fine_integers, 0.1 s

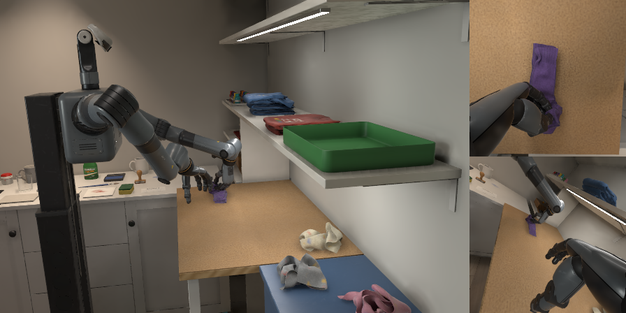R 401 -116 990, 9 14 -99, 58 80 17, 80, tips 17 -2 124, 28 95 124, 6 95 125, -17 95 121. L 521 371 880, -51 68 -52, -31 42 85, 0, tips 19 -49 119, 25 -64 124, 6 -57 125, -13 -57 121. Base. Camera 336 -1633 1463, 14 97 -22, 99 -15 -4
40061,-11586,99049,9545,29342,2532,8022,1692,-176,12378,2798,9486,12435,560,9507,12474,-1690,9499,12107,52063,37139,87972,7830,-23711,-13238,0,1875,-4855,11940,2510,-6420,12350,560,-5672,12456,-1347,-5710,12118,0,0,0

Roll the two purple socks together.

40055,-11590,99045,9550,29324,2555,7986,1704,-168,12381,2836,9411,12506,560,9511,12439,-1688,9517,12106,52273,36933,88157,7733,-23770,-13273,69,1775,-3555,12140,2510,-6520,12350,560,-6372,12356,-1447,-6610,12118,3,0,-3
